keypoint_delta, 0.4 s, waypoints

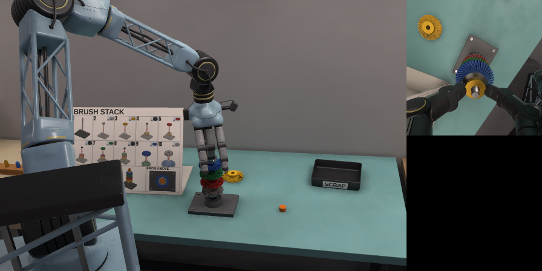R -47 767 1345, 0 100 -1, 19 -1 -98, 26, tips 0 -24 175, 30 100 174, 0 25 178, -30 99 175. Camera 975, -4 47 88, 100 8 0

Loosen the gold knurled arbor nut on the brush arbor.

R503499499482500475520501531t500532484i500495501m500452473r500497501
